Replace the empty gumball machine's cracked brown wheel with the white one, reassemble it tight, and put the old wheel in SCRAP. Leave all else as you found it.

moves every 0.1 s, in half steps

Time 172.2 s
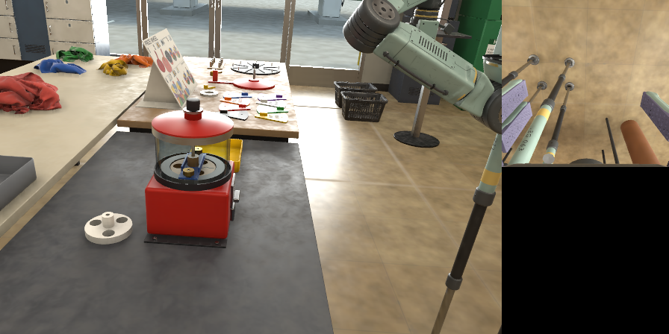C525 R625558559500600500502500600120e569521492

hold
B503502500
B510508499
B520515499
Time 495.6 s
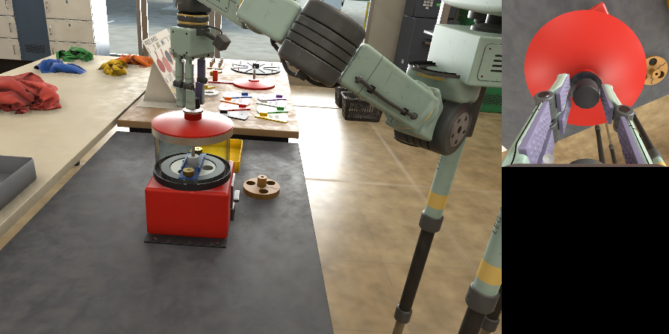C525 R473562471500600500542500591036e526521401

R500500500500386500500
R500500500500390500500e498504499
R502500501500388500500
R500500500502386501500e496506499
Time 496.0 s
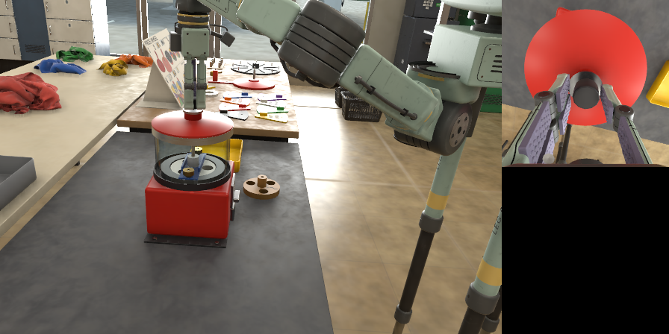C525 R473562471500600500474500597036e526521401

R500500500500386500500
R500500500501388498500e499506497
R500500500500386500500
R500500500500388500500e500502500
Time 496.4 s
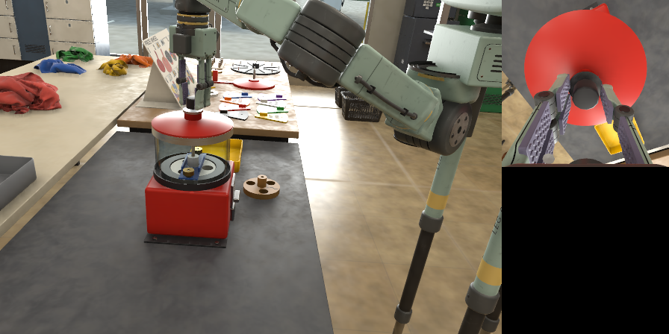C525 R473562471500600500408500538036e526521401

R500498500500396500500e500502500
R500500500500434500500
R500500500500474500500
hold
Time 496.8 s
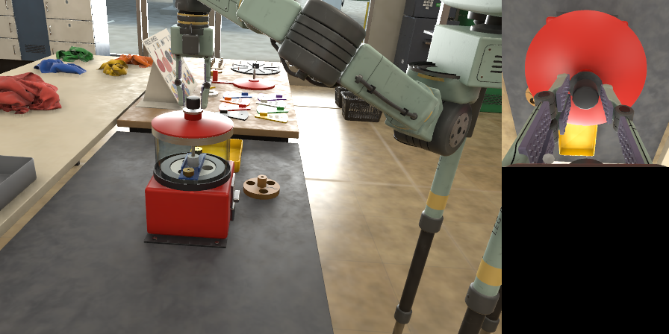C525 R473562471500600500400500499036e526521401

hold
R500502500500502500483
R500502500500510500500
R500500500500546500500
R500500500500586500500
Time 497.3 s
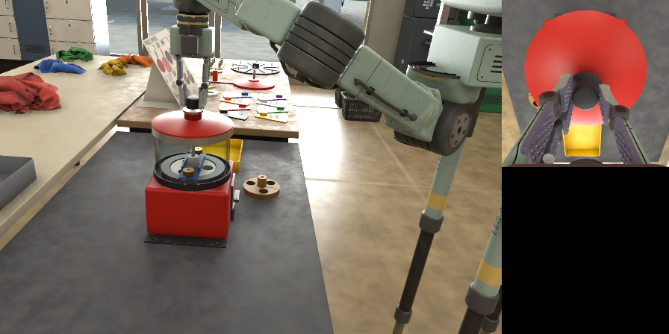C525 R473562471500600500401500512029e526522400

R500500500500608500500e484532498
R500500500500614500500
R502500501500614500500e485530501
R502500501500614500500
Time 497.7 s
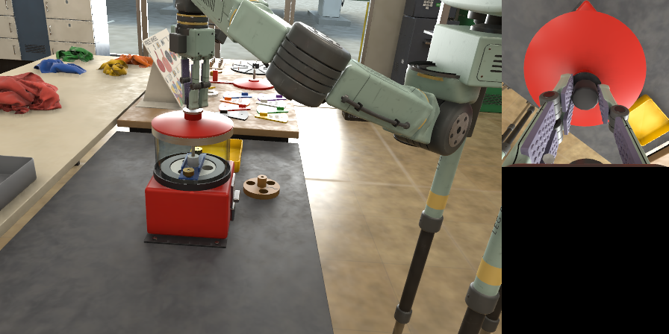C525 R473562471500600500431500572028e522529400

R502500501500612500500e498504499
R503500499500612500500e503496499
R503500499500612500500e505494498
R503500499500612500500e503498499
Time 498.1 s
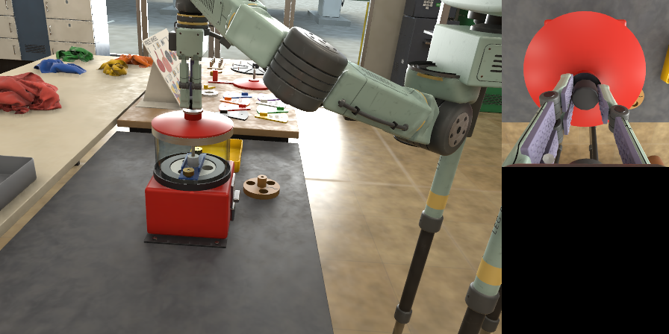C525 R473562471499600500504500600028e522530401

R503500499500614500500e498506499
R503500499500616500500e501498498
R501500496498614499500e500500500
R501500496498610499500e498504499
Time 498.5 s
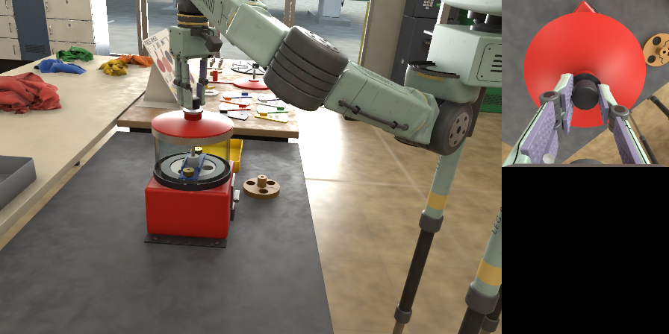C525 R473562471499600500582500557028e522530400

R501500496498612499500e503498499
R501500496500614500500e500500500
R501500496500614500500e504490500
R500500496498612499500e503496497
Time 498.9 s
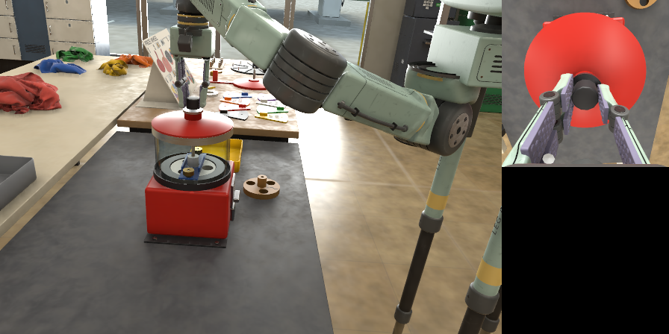C525 R473562471500600501600500490028e522530400

R500500496499610502500e497502501
R499500497499612502500e500498500
R499500497499614502500e497502501
R499500497499612502500e500498500
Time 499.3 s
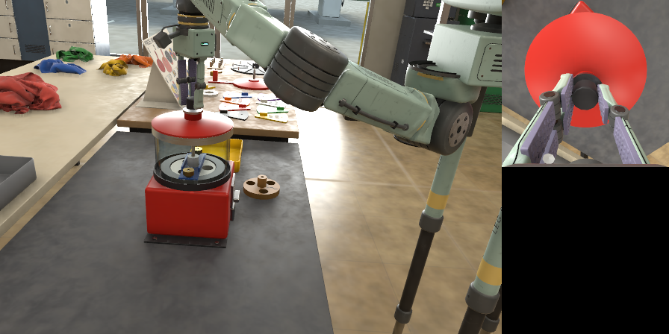C525 R473562471500600500562500421028e522530400

R499500497500612500500e502498501
R499500497500614500500e500500500
R499500497499614502500e503494499
R498500499499604502500e501500498
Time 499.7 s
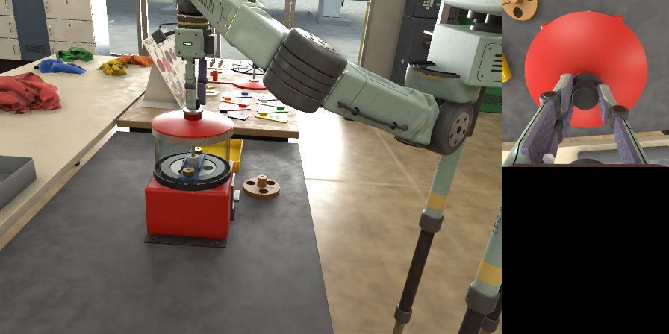C525 R473563471500600500476500403028e522530400

R498500499500564500500
R498500499500518500510
R498500499500458500508e507486498
R498500499500414500500
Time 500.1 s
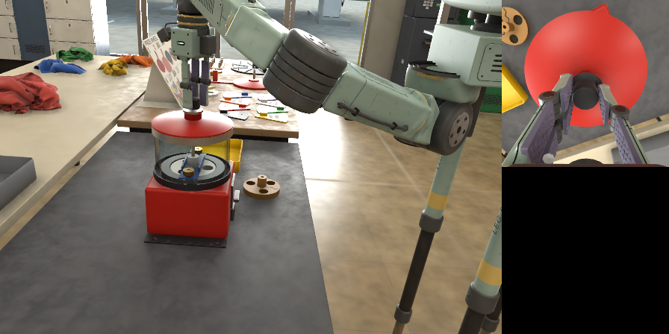C525 R473563471500600500460500409031e522530400

R500500500500390500500e515468499
R500500500500386500500
R500498500500388500500e519464501
R500500500500386500500
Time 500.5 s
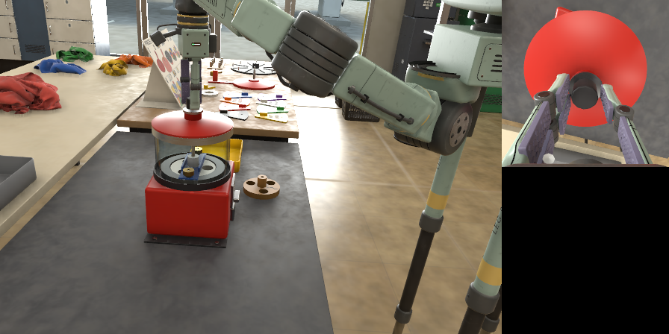C525 R473563471500600500536500407036e525523400

R500498500500386500500e506488500
R500500500500388500500
R500500500500388500500e500502500
R500500500500386500500
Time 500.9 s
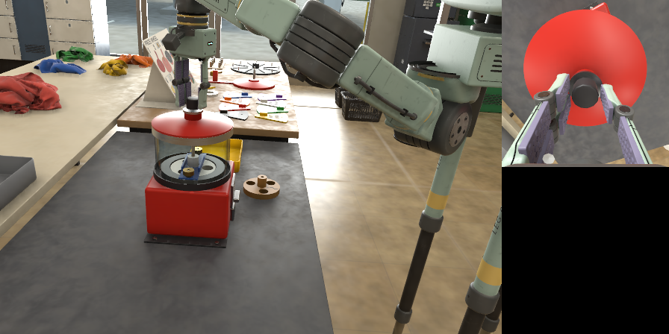C525 R473563471500600500588500453036e526521400

R500500500500388500500e496506499
R500500500500386500500
R502500501500386500500e497502501
R500500500500386500500
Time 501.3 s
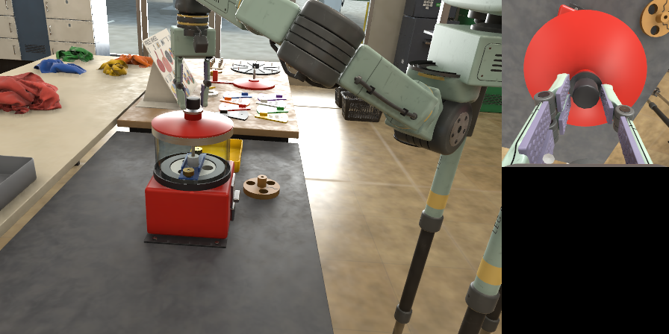C525 R473562471500600500591500541036e526521400

R500500500500388500500e498504499
R500500500500388500500
R500500500500390500500e502496501
R500500500500388500500e500502500
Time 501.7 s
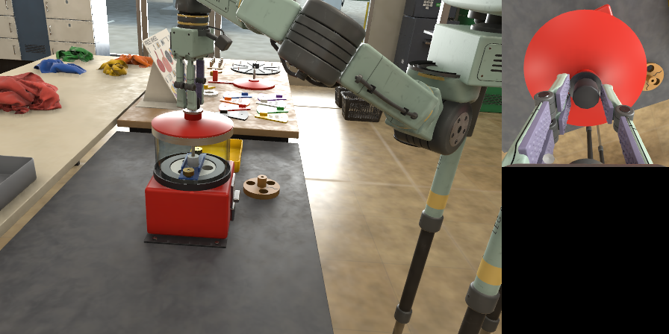C525 R473562471500600500534500594036e526520401

R500500500500386500500
R500500500500388500500e498506499
R500500500500388500500
R500502500502390501500e496508499
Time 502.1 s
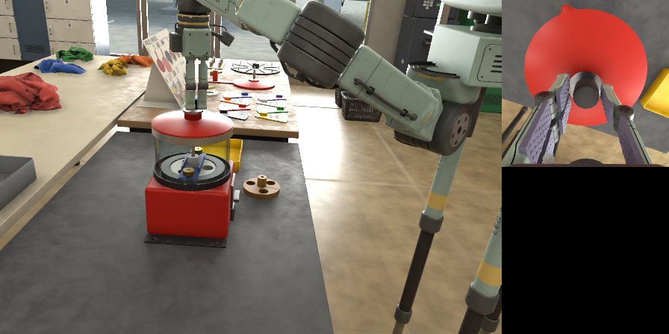C525 R473563471500600500455500589036e526521401

R500500500500388500500
R500500500500386500500e498504499
R500498500500388500500
R500500500500394500500
